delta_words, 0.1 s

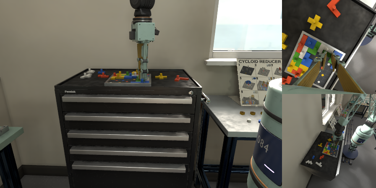R 7 188 888, 0 100 0, 30 0 -95, 22. Base. Camera 232, 0 31 95, 100 0 0

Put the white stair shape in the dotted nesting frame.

R up 9 B500500500
